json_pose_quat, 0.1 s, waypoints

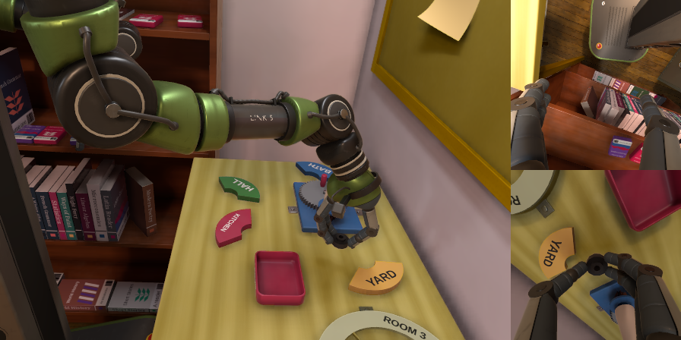R 518 -173 873, 3 3 -100, -74 68 0, 23, tips 0 -20 145, 12 20 147, -12 20 146. L 107 221 913, 10 0 -100, -100 0 -10, 126, tips 0 75 145, 12 -74 147, -12 -74 147. Camera 174 -642 1339, 28 81 -51, 96 -28 7
{"right": {"position": [0.518, -0.173, 0.873], "rotation": [0.019, -0.402, 0.915, 0.008], "gripper": 0.023, "thumb": [0.000, -0.020, 0.145], "index": [0.012, 0.020, 0.147], "middle": [-0.012, 0.020, 0.146]}, "left": {"position": [0.107, 0.221, 0.913], "rotation": [0.033, -0.706, 0.707, -0.035], "gripper": 0.126, "thumb": [0.000, 0.075, 0.145], "index": [0.012, -0.074, 0.147], "middle": [-0.012, -0.074, 0.147]}}

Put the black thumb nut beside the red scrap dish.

{"right": {"position": [0.482, -0.170, 0.873], "rotation": [0.069, -0.175, 0.981, 0.045], "gripper": 0.008, "thumb": [0.000, -0.015, 0.143], "index": [0.012, 0.016, 0.145], "middle": [-0.012, 0.015, 0.145]}, "left": {"rotation": [0.034, -0.710, 0.703, -0.034]}}
